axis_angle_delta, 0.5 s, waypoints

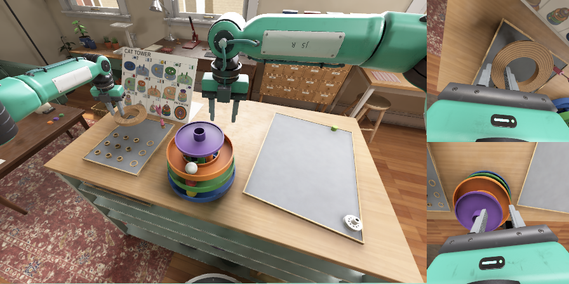R 546 -28 248, 2 1 -100, -11 -99 -1, 50. L 774 425 98, 0 2 -100, 1 -100 -2, 29. Base. Camera 138 1 559, 70 0 -71, 0 -100 0

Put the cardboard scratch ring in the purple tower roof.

right position: 5.1 -13.8 -1.6; rotation: -0.12 -0.33 -0.94 5.7
left position: -6.1 -8.1 9.9; rotation: -0.50 0.86 -0.12 0.3; gripper: 2.5
base: 0.0 0.0 0.0
